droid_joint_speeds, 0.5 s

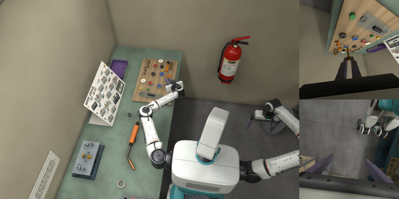R joints -16 128 24 112 -55 81 -148, 381 -336 219, 0 0 -100, 0 100 0, 128. L joints 87 28 -96 72 27 -72 90, 757 294 151, 77 44 -47, -50 86 0, 14. Torso joints 306. Base. Camera -430 113 1600, 55 16 -82, 18 -98 -7

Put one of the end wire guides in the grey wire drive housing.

[0.00, 0.00, 0.00, 0.00, 0.00, 0.00, 0.00, 0.00, 0.00, 0.00, 0.00, 0.00, 0.00, 0.00, 0.00, 1.00, 0.000, -0.081, 0.000, -0.001]
